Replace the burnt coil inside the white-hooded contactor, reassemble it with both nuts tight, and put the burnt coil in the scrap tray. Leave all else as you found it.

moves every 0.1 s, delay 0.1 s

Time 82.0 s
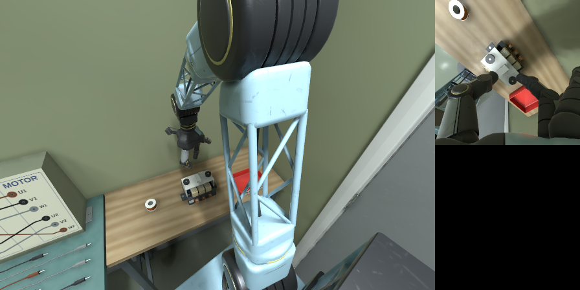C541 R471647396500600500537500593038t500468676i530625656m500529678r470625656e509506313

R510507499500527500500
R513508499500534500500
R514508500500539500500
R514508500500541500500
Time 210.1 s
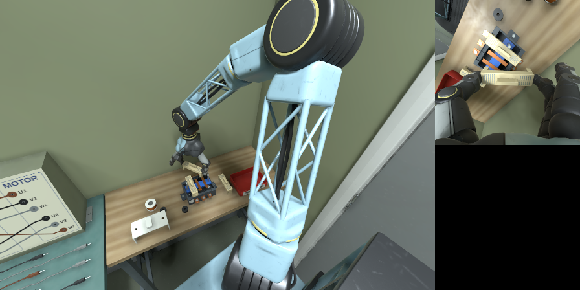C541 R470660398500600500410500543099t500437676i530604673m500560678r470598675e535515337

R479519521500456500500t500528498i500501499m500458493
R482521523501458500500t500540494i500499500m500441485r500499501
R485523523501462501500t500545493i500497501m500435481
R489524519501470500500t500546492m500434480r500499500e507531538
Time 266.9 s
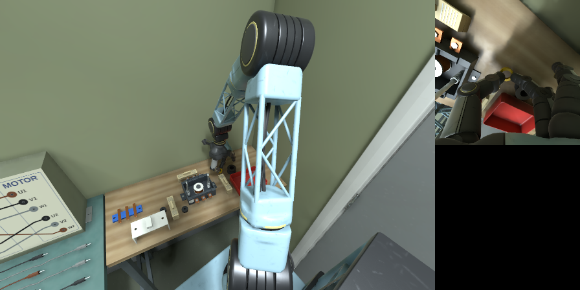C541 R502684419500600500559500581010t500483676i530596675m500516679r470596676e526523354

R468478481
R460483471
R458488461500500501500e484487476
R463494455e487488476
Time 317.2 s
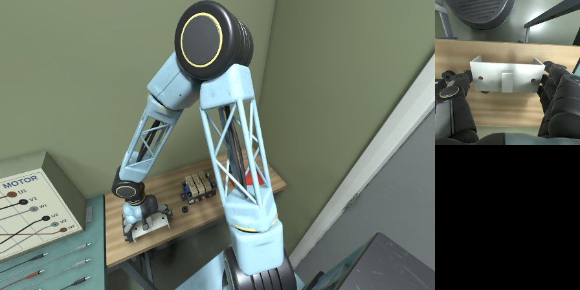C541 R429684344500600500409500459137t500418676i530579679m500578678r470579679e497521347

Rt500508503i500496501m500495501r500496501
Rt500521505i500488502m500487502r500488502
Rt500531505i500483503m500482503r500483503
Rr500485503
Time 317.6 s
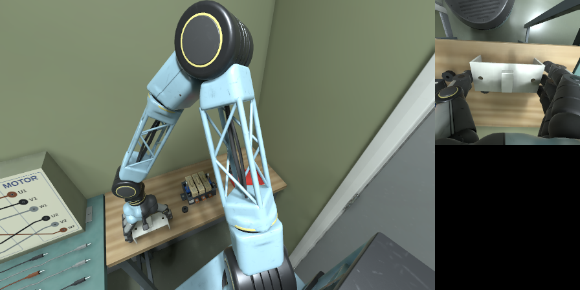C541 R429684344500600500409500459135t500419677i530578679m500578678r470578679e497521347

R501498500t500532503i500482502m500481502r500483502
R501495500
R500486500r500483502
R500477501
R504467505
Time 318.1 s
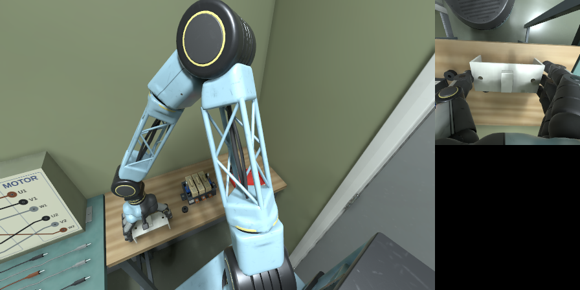C541 R429681343500600500409500459134t500420677i530577679m500577678r470577679e499520345

R510462511
R519461520e531479462
R526464527e523477449
R532466533e514478441
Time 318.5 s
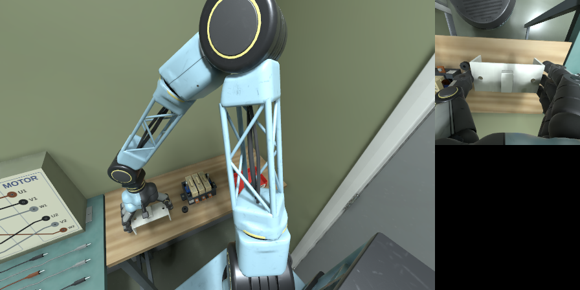C541 R433667347499600500409500459134t500420677i530577678m500577678r470577679e510513334

R537467538e507482441
R541469544e505488451
R543474546500499499500e506493469
R544482547
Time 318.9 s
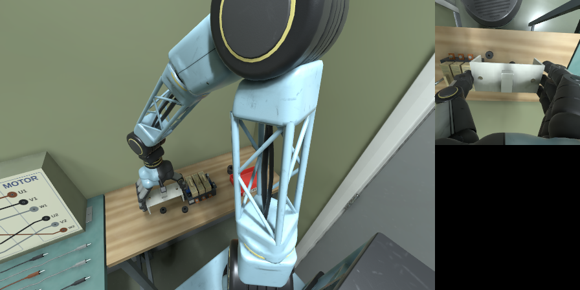C541 R447654362499600500409499459134t500420677i530577678m500577678r470577679e515505312

R545489547
R544495545
R541500542
R533506535
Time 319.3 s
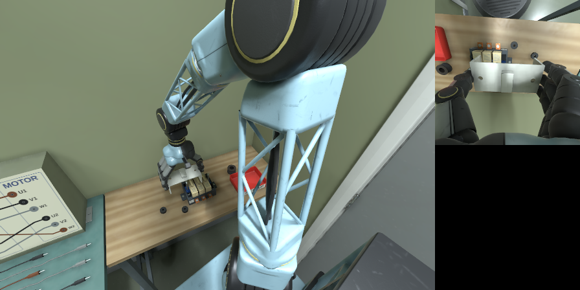C541 R465649380499600499409499458134t500420677i530577678m500577678r470577679e518505310

R523512524
R512518513
R505525505
R501529501
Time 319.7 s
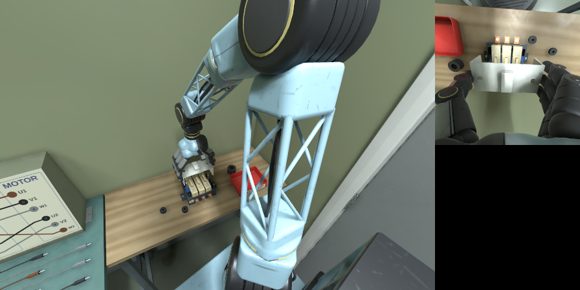C541 R475653390499600499409499459134t500420677i530577678m500577678r470577679e522507318

R499530499
R500525499e503508523
R500516499
R500507500
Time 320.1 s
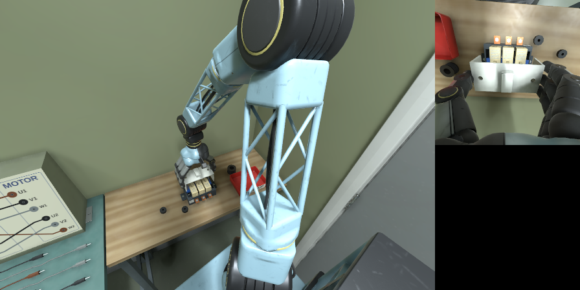C541 R476664390500600499409500458134t500420677i530577678m500577678r470577679e523510329

R499503499
hold
hold
hold
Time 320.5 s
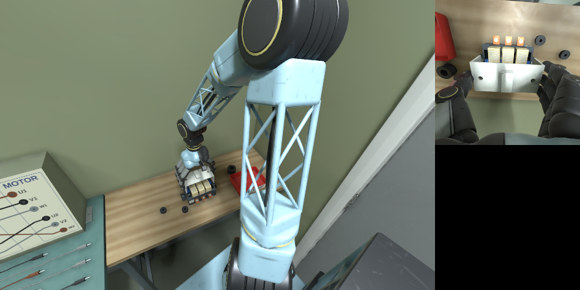C541 R476667390500600500409500458134t500420677i530577678m500577678r470577679e523511331

hold
R500501500
R500502499500501500500
R500503499
R500504500
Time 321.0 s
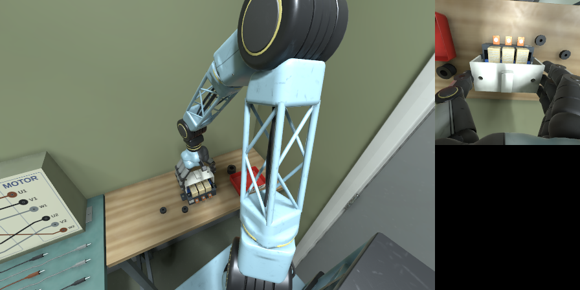C541 R476667390500600500409500459134t500420677i530577678m500577678r470577679e523511331

R500507500
R500509500
R500510499
R500510499
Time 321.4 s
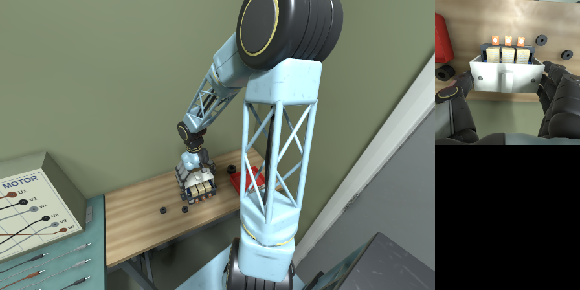C541 R476670390500600500409500459134t500420677i530577678m500577678r470577679e523512333

R500508500
hold
R500501500
hold
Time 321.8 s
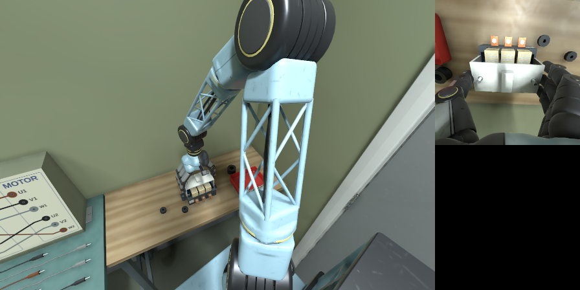C541 R476673390500600500409500459134t500420677i530577678m500577678r470577679e523513336

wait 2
Rt500522502i500488503m500483503r500488503
Rt500513503i500500501m500491503r500500501
Rt500499502i500519496m500500503r500519496
Rt500492501i500534488m500505502r500534488
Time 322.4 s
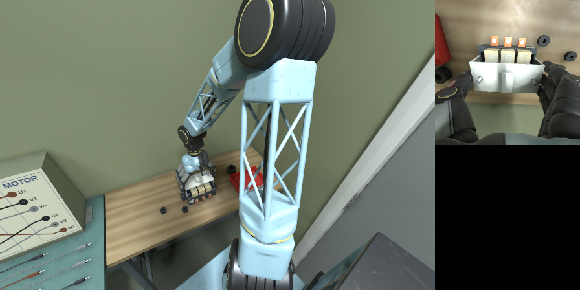C541 R475673390500600500409500459135t500419676i530578679m500577678r470578679e523513336

Rt500489499i500535485m500511500r500535485
Ri500523487m500511498r500523487
Rt500496499i500514490r500514490
Rt500497499i500510492r500511492
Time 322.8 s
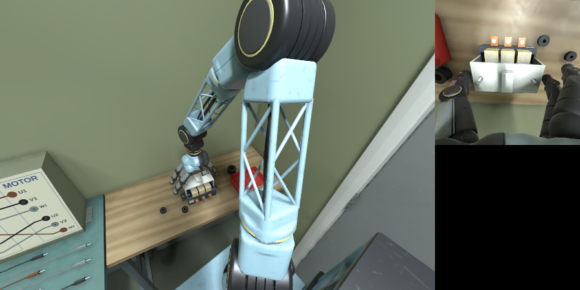C541 R475673390500600500409500459152t500410677i530614665m500588679r470614665e523513336

hold
R500497500t500503500i500504497m500496500
R500493500t500508500m500493500
R500485500t500510500m500490500
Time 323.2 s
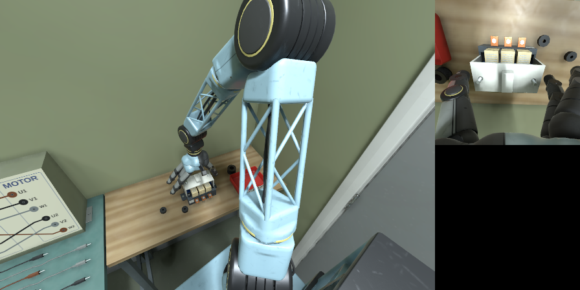C541 R475673390500600500409500459152t500408676i530624658m500589678r470624657e523513336

R501477500t500511500m500490500
R500474500t500509500m500490500
R500476500t500508500m500490500
R499481500500499500500t500506499m500490499
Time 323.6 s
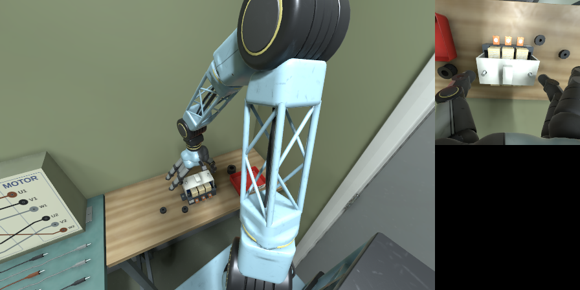C541 R476665390500600500409500459132t500421677i530624657m500576678r470624657e523510329

R497484498500497500500t500506499m500489500
R493487495500494500500t500506499m500489500
R488490491500491500500t500507500m500489500
R484492489500488500500t500508500m500489500
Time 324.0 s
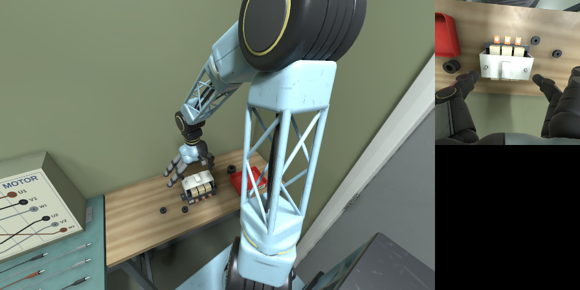C541 R474658389500600500410500456112t500428676i530624657m500563678r470624657e522508322

R481494486500485500500t500509500m500489500
R479495485500484500500t500509500m500488500
R479497485499483500500t500509500m500488500
R479498486499484500500t500509500m500488500
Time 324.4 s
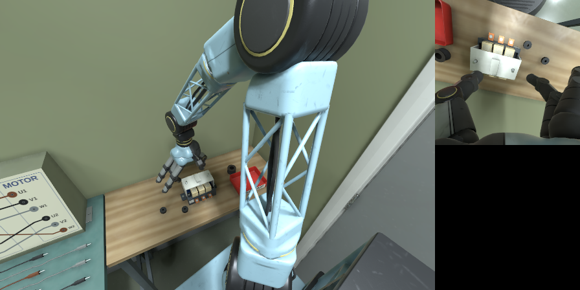C541 R467655384500600500421500439089t500437676i530624657m500550678r470624657e521507319

R479500486500484500500t500509500m500488500
R479501485500484500500t500509500m500488500
R479503485500483500500t500509500m500495500
R479505485500483500500t500510500m500495500
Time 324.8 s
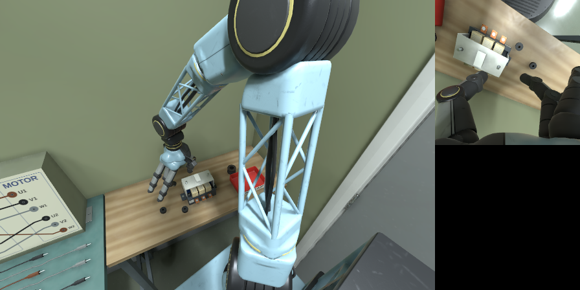C541 R459655379501600500437500423065t500447676i530624657m500535678r470624657e519507320

R479508485500484501500t500512500m500497500
R480510485500484501500t500512500m500497500e499506517
R480514485500484500500t500512500e497508522
R480519486500484500500t500503499m500494499e493510526
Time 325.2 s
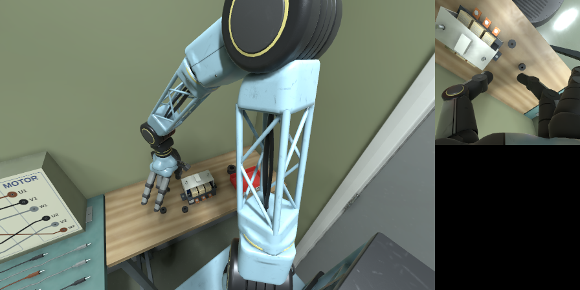C541 R450658373500600500456500410048t500459676i530624657m500530678r470624657e518509324

R479524485500484500500t500511497i500496504m500481494r500495504
R480531485500484500500t500503500i500500499m500501500r500501500
R483539487499486500500t500505500i500500499m500499500r500501500
R485544489499489501500t500500501i500502498m500510503r500503498
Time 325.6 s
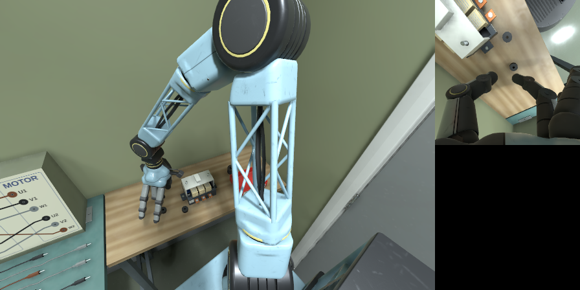C541 R442667367501600500478501403028t500468675i530622659m500519675r470622659e513513336

R490543493500492501500
R495533495m500505501
R498519498501498500500
R500508500
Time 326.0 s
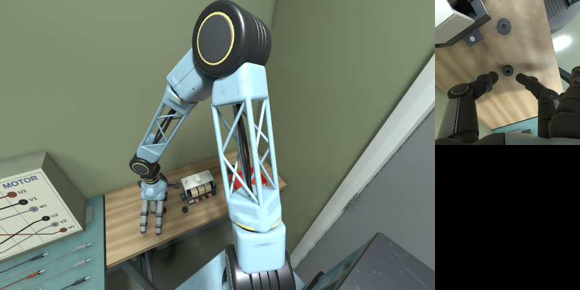C541 R438684364500600500490500401037t500468676i530624657m500528678r470625657e504521349

hold
hold
hold
hold
R500505499
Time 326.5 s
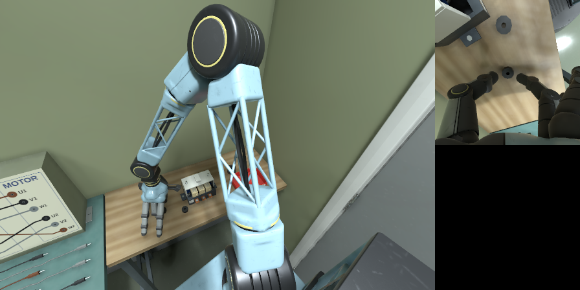C541 R437686364500600500490500400038t500468676i530624657m500529678r470625657e502522350

R499510499499500501500
R499513499
R500513500
R500509499
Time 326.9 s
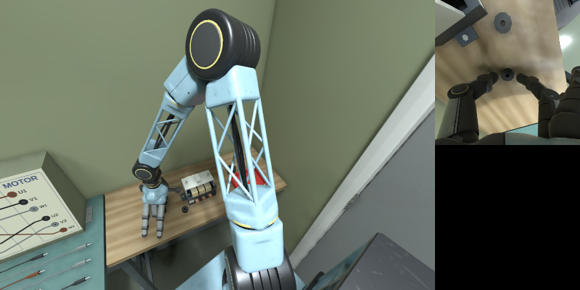C541 R437689364500600499490499400038t500468676i530624657m500529678r470625657e501524352

R500506500
hold
hold
hold
Rt500501500m500499500
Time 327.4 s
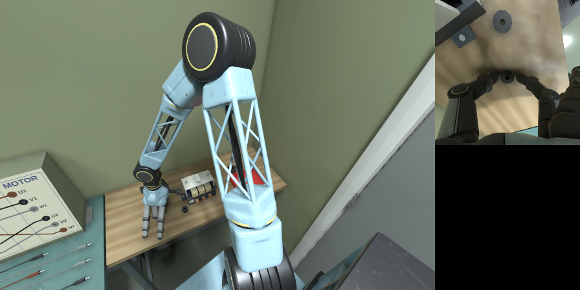C541 R437691364500600500490500400037t500469675i530624657m500529678r470625657e499525354

Rt500504500m500495500
hold
Rt500504500m500495500
Rt500504500m500495500
Rt500504500
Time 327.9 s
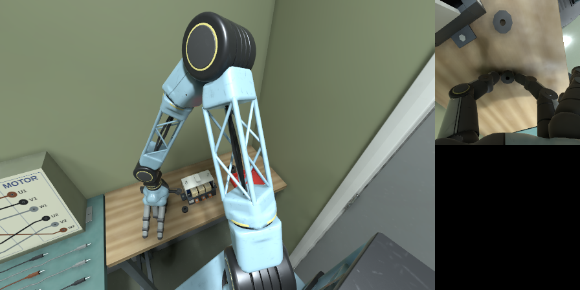C541 R437691364500600500490500400030t500471675i530624657m500525678r470625657e499525354

Rt500504500
Rt500499500m500499500
Rt500513495i500497503m500478491r500498502
Rt500527489i500493506m500459479r500494505
Rt500534483i500493506m500452470r500492507
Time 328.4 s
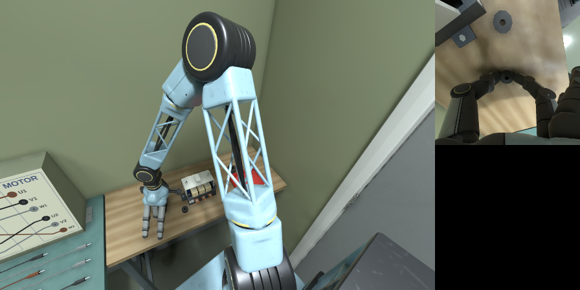C541 R437691364500600500490500400024t500474675i530624657m500520678r470624657e499525354

R500499500t500533484i500492506m500455472r500492506
R500495500t500531486i500492506m500456474r500492506
R500484500t500529487i500492506m500457475r500492506
R501473501500499500500i500492505m500458476r500492505
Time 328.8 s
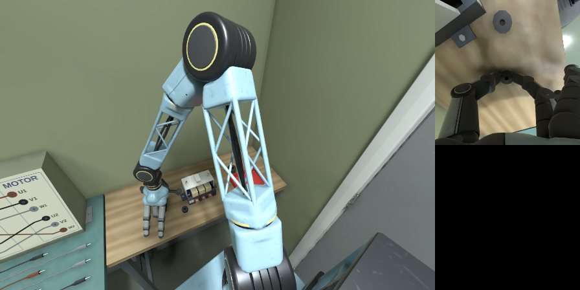C541 R437691364500600499490499400020t500476674i530615665m500519677r470615665e499525354

R506464505500495500500t500528488i500492505r500492505e525482477
R512461510500490500500i500492505m500458477r500494504
R519465515500485500500i500492505m500459477r500493504
R523472519500481500500
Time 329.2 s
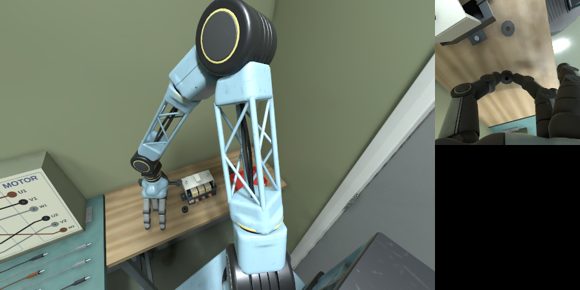C541 R439678365500600500497500400021t500475674i530605671m500519677r470606671e509519345

R525478522500479500500t500527488r500497501
R525479522500479500500i500499500m500459478r500498501
R527480522500478499500r500497501
R528481523500477499500i500499500r500496502
